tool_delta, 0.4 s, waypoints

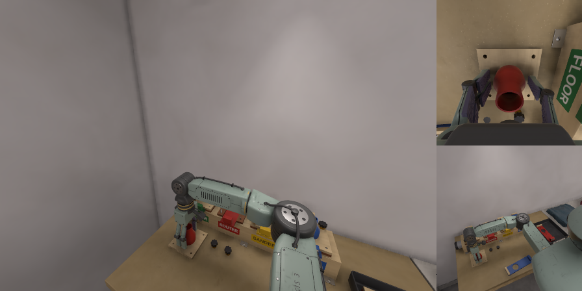R -126 539 475, 0 100 0, 45 0 89, 74. Base. Camera 570, 0 29 96, 100 0 0

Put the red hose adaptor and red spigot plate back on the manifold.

R500500500500501500479 B500500500
